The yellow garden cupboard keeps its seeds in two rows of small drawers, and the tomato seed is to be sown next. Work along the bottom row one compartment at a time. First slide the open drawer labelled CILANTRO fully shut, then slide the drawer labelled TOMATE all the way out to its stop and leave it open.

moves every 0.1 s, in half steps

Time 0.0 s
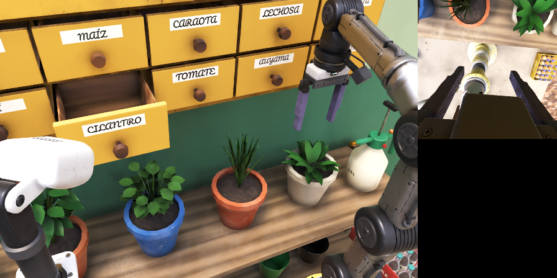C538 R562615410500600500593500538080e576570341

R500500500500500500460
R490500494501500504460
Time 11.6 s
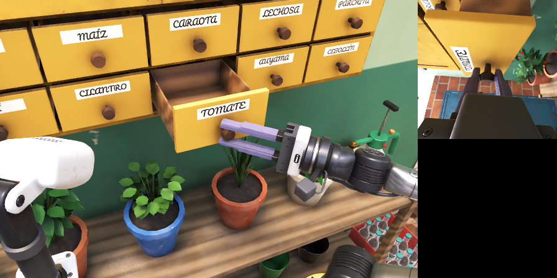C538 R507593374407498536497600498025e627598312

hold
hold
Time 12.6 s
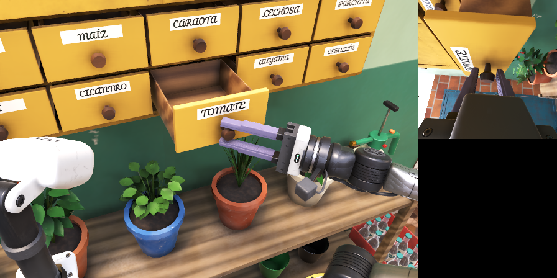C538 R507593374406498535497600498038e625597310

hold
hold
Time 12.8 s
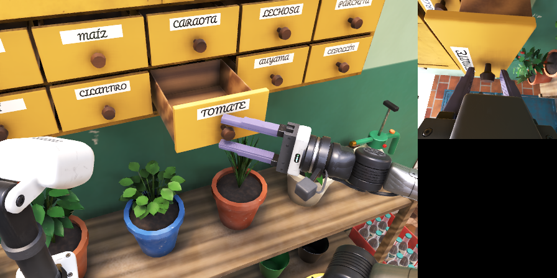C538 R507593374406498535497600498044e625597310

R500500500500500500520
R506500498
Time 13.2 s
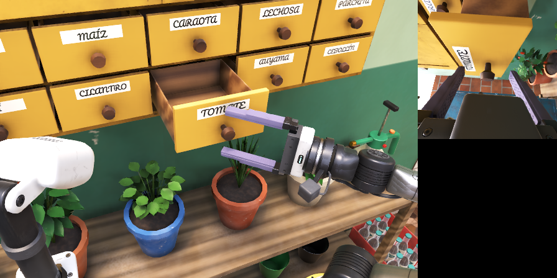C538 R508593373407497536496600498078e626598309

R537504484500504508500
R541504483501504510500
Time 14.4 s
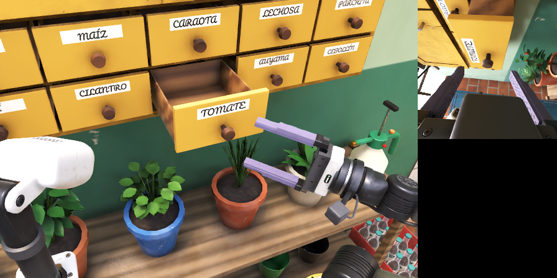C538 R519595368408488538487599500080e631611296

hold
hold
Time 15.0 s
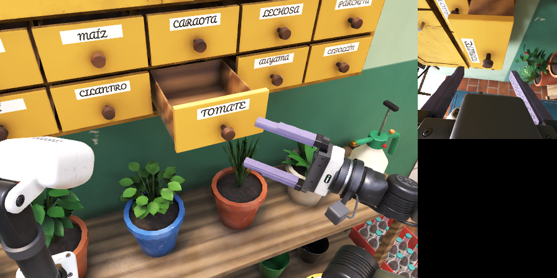C538 R519594368408488538487599500080e631611296

hold
hold
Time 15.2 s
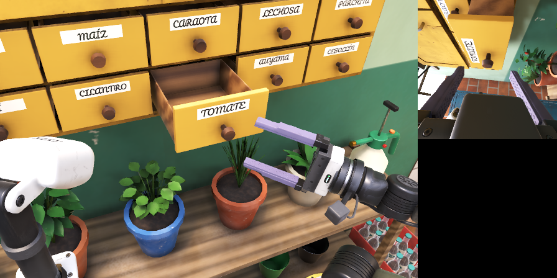C538 R519594368408488538487599500080e631611296

done
